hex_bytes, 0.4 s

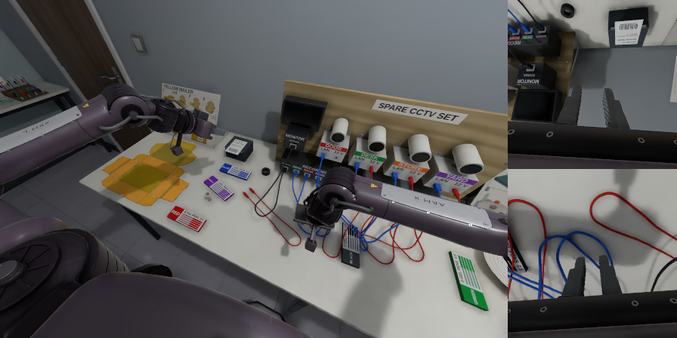R 189 568 283, 8 95 29, -96 0 28, 18. L -126 346 518, 49 62 61, -78 0 63, 28. Base. Head 24 46. Camera 660, 0 72 69, 100 0 0

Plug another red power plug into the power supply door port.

A7A84190A80290C7FCD6C802805801800800800BFD800800800800800
